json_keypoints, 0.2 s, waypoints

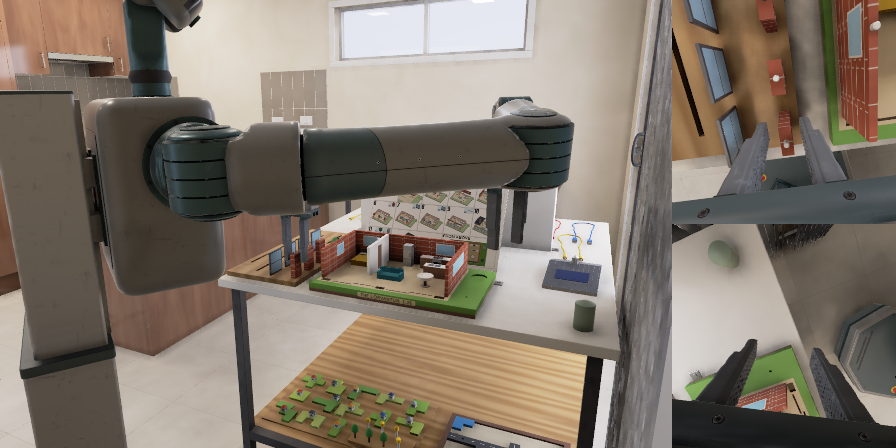R 704 -169 178, 0 0 -100, -100 -7 0, 66. L 444 318 56, 0 0 -100, 56 -83 0, 38. Base. Camera -97 -874 478, 47 85 -25, 87 -49 -2
{"right": {"points": [704.6, -168.7, 298.1, 747.0, -166.3, 178.0, 661.3, -172.0, 178.3]}, "left": {"points": [443.7, 318.1, 176.2, 459.7, 293.8, 56.2, 427.3, 342.3, 56.2]}, "base": [0.0, 0.0, 0.000]}

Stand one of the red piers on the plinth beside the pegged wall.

{"right": {"points": [704.5, -168.7, 298.3, 746.9, -166.4, 178.1, 661.2, -172.0, 178.4]}, "left": {"points": [443.5, 317.8, 172.5, 459.9, 293.6, 52.6, 427.4, 342.1, 52.5]}, "base": [0.0, 0.1, 0.000]}
